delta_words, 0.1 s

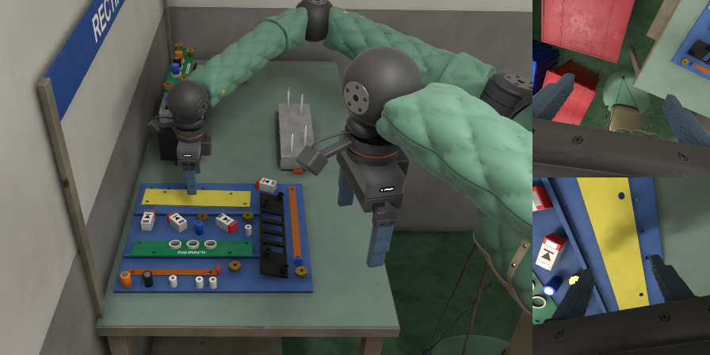R -155 807 1044, 0 100 0, 1 0 100, 70. L 134 508 559, 0 100 0, -21 0 98, 110. Base. Camera 876, 1 61 79, 100 -2 0

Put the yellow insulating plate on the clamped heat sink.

R left 1 down 4 tipaway 0 L right 0 B500500500
